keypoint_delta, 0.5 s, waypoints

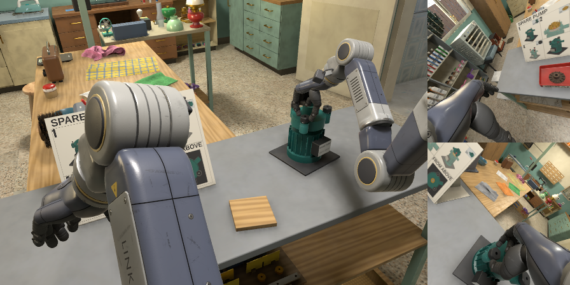R 255 479 905, 1 100 1, -64 0 76, 17, tips 15 24 124, 15 70 126, 6 44 71, -10 40 62, -22 40 55. L -163 338 306, 0 100 0, 89 0 -45, 96, tips 15 12 123, 21 -106 124, 4 -106 125, -13 -107 122, -28 -104 102. Base. Camera 667, -2 53 85, 100 4 0

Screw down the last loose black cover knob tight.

R502505501504500531492500468t500504501i500494500m500500503r500500503l501499504 L500500501500500499500500500 B500500500
